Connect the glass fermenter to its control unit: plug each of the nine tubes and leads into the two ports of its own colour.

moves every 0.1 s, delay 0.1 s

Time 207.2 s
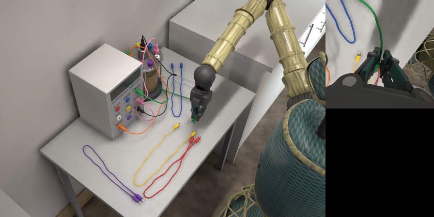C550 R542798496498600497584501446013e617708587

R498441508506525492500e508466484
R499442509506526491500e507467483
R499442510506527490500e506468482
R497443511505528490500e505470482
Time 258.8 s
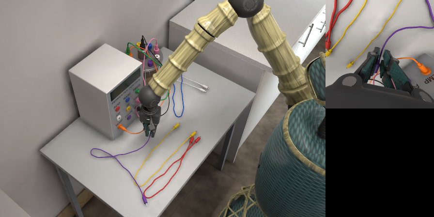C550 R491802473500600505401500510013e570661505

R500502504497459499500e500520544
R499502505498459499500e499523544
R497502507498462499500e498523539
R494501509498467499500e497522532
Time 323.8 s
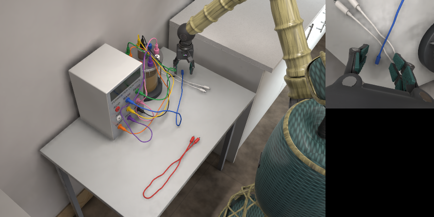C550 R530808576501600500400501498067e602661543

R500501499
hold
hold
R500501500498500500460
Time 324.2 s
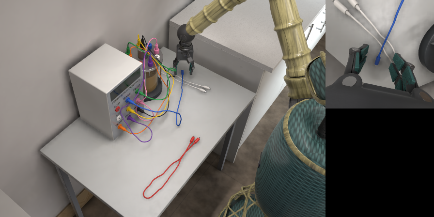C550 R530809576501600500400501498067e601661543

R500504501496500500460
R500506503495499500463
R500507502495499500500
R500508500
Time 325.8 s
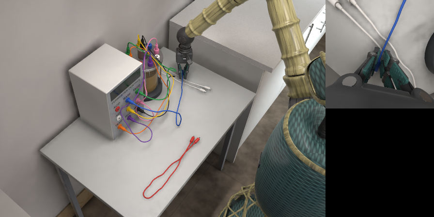C550 R529816576501600492400500497013e602668552

hold
R500487499
R499473499499501500500
R497456498496504500500
R494446497491509501500e534490504
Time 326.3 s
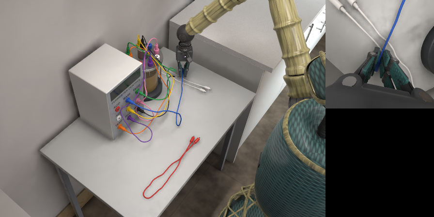C550 R529811576501600492400500498013e605665551

R489444496483516503500e542501518
R484447496476522506500
R480450495473525509500
R479451494473525512500
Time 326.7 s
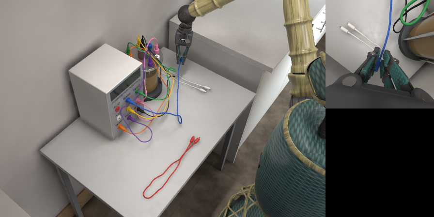C550 R525788575491595471402497521013e621664556

R478451494474525515500e553524533
R478455495475525517500e554528532
R483467497480520516500
R487478498485514513500
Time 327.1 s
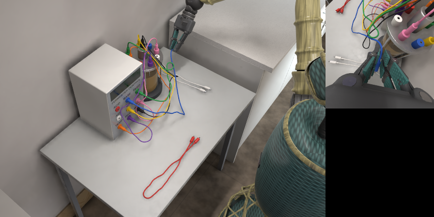C550 R515767572458574448418493557013e642673568

R489483499488511511500
R490485499489510510500e519515512
R491485500489510511500e505495496
R492484503489510512500e496484487
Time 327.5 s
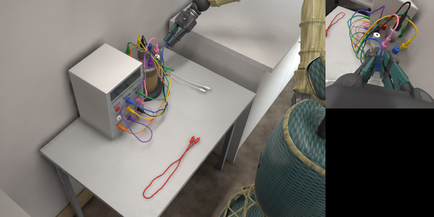C550 R510759572436554445431492572013e654681575

R493484504488510513500e495488490
R493485505488509514500e498496497
R493487507487510516500e503507506
R489490505484512519500e512528521
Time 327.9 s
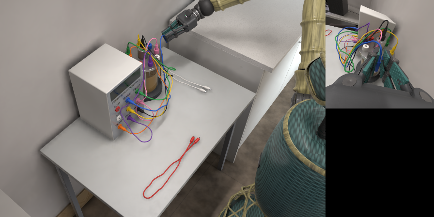C550 R507752574420531448443494582013e652676571

R483491498484512520500e513545532
R473496489488509516500e501547532
R468499484493505510500
R472500485
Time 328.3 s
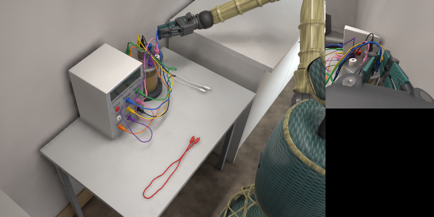C550 R499749573409498458458498591013e654691581

R482498489e491516510
R491498492e497513508
R496500497e499507504
Re498501500
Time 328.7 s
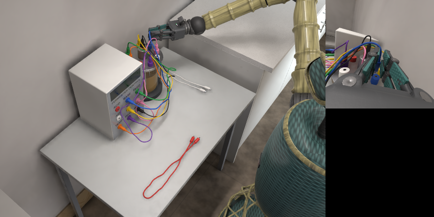C550 R490749569409494460460499592013e650698586

hold
hold
hold
hold
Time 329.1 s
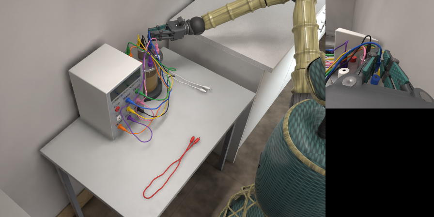C550 R490749569409494460460499592013e650698586

R499499499
R499499500
R499500502500500499500
R498501503
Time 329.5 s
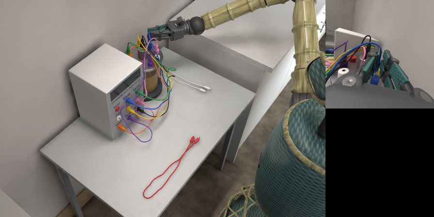C550 R490749569409494460460499591013e649698586

R498502502
R499504501
R500504500
R501504499
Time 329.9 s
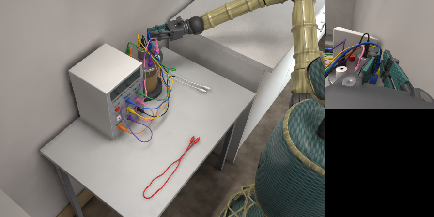C550 R489750570409494460460500591013e648698586

R500505499
R500505499
R500504500
R500503499
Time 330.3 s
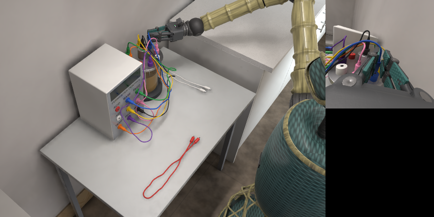C550 R489752570409494460460499591013e648700587

hold
hold
R500504499
R500507499
R500508499
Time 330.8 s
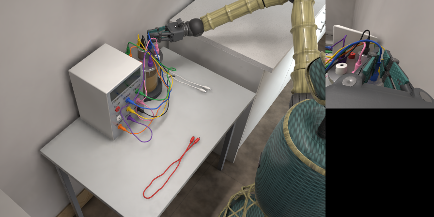C550 R489752570409493460460499592013e648700587

R500510499
R500512499
R500513499
R499515499499500497500
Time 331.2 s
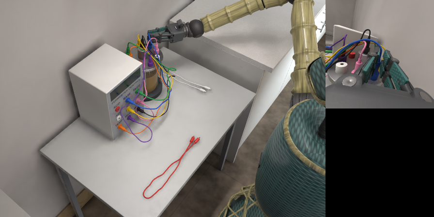C550 R489753570409492460460498592013e648702588

R499517499
R499518499e494497499
R500520500
hold
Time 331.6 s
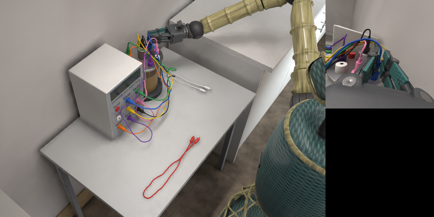C550 R489754570409490460460498592013e648704589

R500518500
hold
hold
R500516499
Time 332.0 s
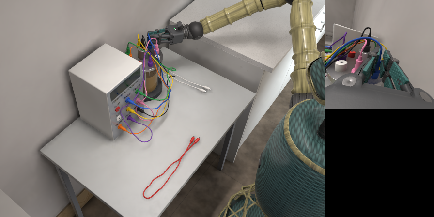C550 R489755570409490460460498592013e647704589

R500517499
R500518499
R500519500
R501518500499499494500
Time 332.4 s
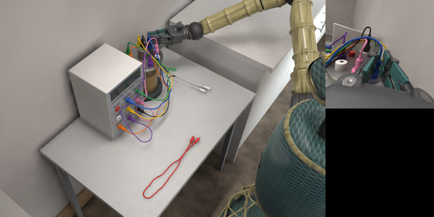C550 R489755570409490460460498592013e647704589

R502518501
R503517501500500495500
R503517500501500496500
R502516499502500496500
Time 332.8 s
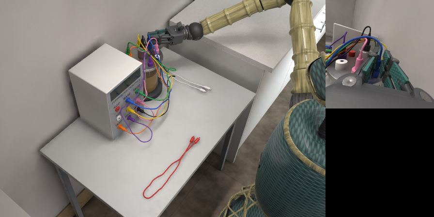C550 R489756570409490460460499592013e647705589

R500516499503500495500
R499516498
R498516498500499495500
R497516499499499494500
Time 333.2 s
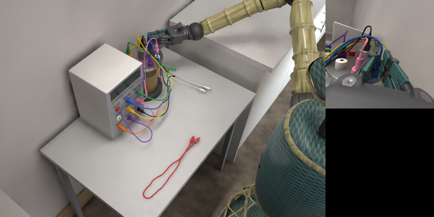C550 R489756570409490461461497592013e647705589

R497516499498499494500
R498516499499500495500
R500516499501500496500
hold
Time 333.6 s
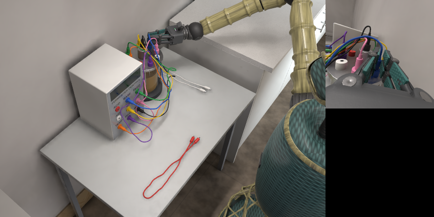C550 R489756570409490460460499592012e647704589

R500516499
R500516499
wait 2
R500510499
R500504499
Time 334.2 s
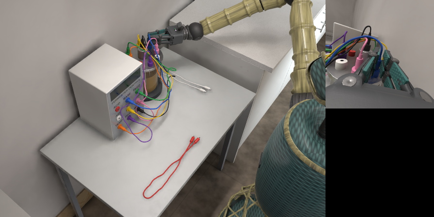C550 R489756570409490460460498592012e647705589

R500500499
R500498499500500497514
hold
hold
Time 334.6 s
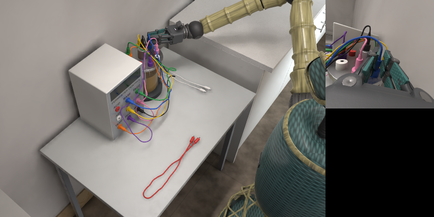C550 R489755570409493460460500592022e648703588

hold
hold
hold
R511499504
R521499509501499499500e518492495
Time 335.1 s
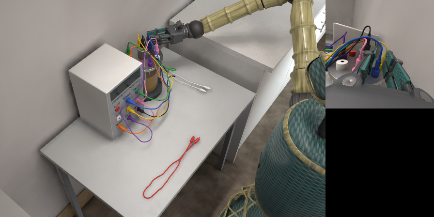C550 R489755570409494460460500592027e648702588

R527501514504496494500e511472484
R526504516508493487530e499453473
R519507516512489480500e484448467
R512511514516486475500e470454468
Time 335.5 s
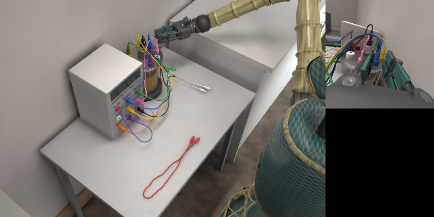C550 R500756577411505455455499589029e652691582

R508514514519482473500e462466473
R508515514520479473500e457478480
R509518514521475477500e450484481
R510519509522471481500e442486478
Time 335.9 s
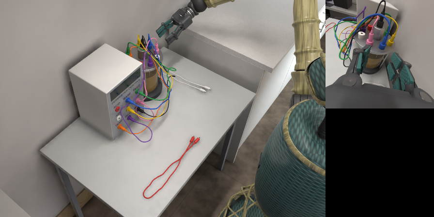C550 R505762583434548442433499575057e638676571

R510518504523468485500e442489476
R510517502523466488500e447491475
R511516502524466491500e456492476
R511517503524465494500
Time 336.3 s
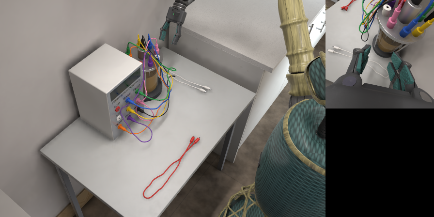C550 R510769587476579443407498537057e615671562

R512516500521463497500
R513513495516461499500
R514511492512460501500
R514510490510460503500e505493495
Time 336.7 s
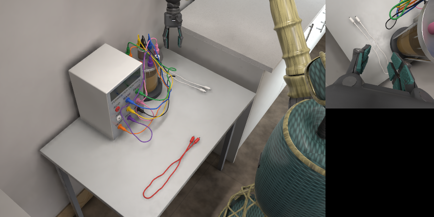C550 R515776587506593465401500483057e605668553

R514509489508460504500e512493498
R514508489507460505500e515494500
R513509489506460506500e519495503
R513508489505460506500e524496506
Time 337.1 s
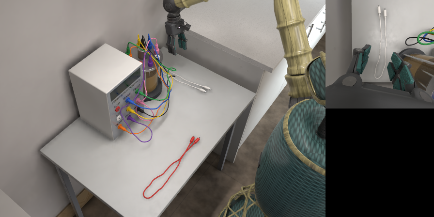C550 R521780583516598484429500429057e609665552

R514508489504460506500e527499510
R513508488502460507500
R512508488501460506500
R511507488500459504500
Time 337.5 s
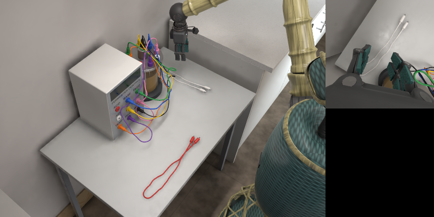C550 R527784578511599499483501401057e621665556

R511506487499459503500e527514521
R511506487499459502500e527517522
R512506488499459502500e526519521
R511507487499460501500e525521522
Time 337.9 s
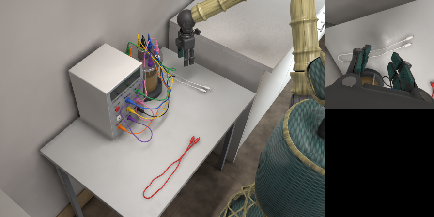C550 R532787573505600503545501410057e633670564

R511506486498460501500e523522522
R511506487498459501500e522523521
R511506487498459501500e521525520
R511507487498459500500e519526519
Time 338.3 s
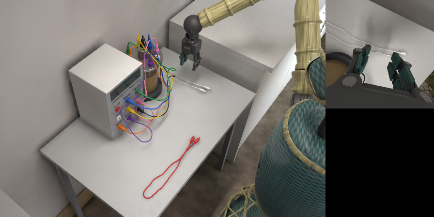C550 R537790567501600503588500453057e644679573

R510508487497459500500e515526518
R510509487497459500500e512525517
R509510487498459500500e508524515
R508510488499459499500e506523514
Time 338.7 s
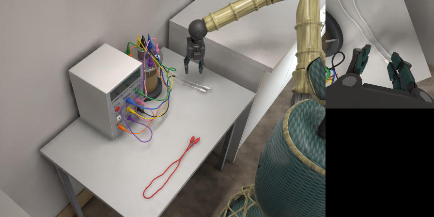C550 R541793562500600500599500514057e651690581

R508511488498460499500e503522512
R508512488498460499500e502519510
R508514489499464499500e499517509
R506517491499471499500e497514507
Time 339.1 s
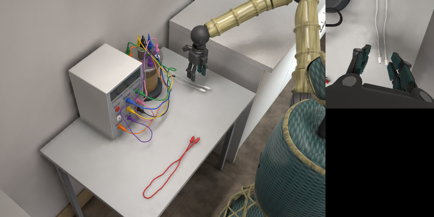C550 R545798557502600498572500569057e653700586

R504517494499482499500e496510505
R502517497e495507504
R501512499500499500500
R501507499
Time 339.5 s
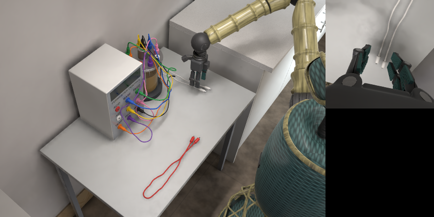C550 R547806554504600499549499587057e651704589

R500503500
hold
hold
R500499499
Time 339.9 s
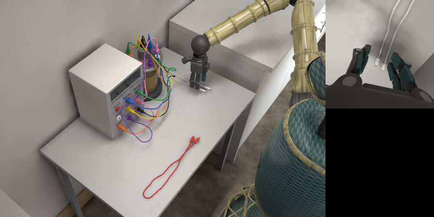C550 R547808554504600498549499587057e650705589

R500499499500500500465
R500502499
R500506500
R500509500501499500500
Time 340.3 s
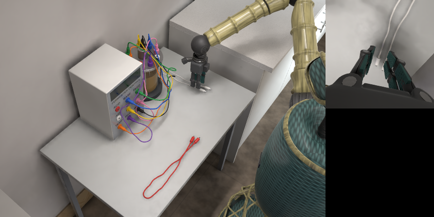C550 R547809554504600498549499587023e650705589

R499509499
R499510499
R500511499
R501510500
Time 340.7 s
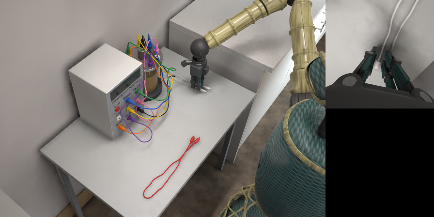C550 R546813554504600499549499587022e648705589

R501509499
R500507499e500506503
R500505500e500505502
R500502500
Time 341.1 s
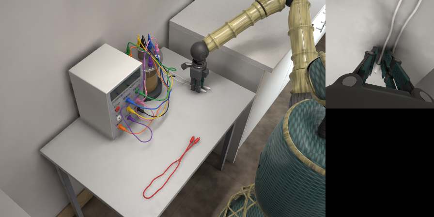C550 R547817554504600499549499587022e646707590

R500501500500500500478
hold
R500501500
hold
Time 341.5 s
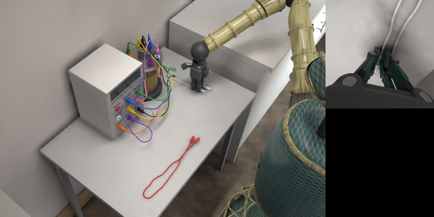C550 R547817554504600499549499587013e647707590

hold
hold
R502489498500501501500
R504478494500503501500
R508472487500511500500
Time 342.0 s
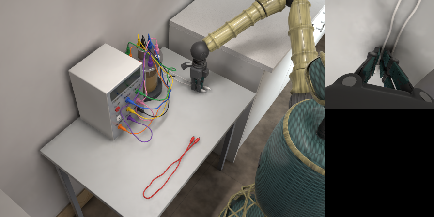C550 R547816554504600499549499587012e648707590

R511473480500520500500e513486493
R512476474500528500500e510483491
R512479469500535499500e504477488
R506483466500538499500e494470483
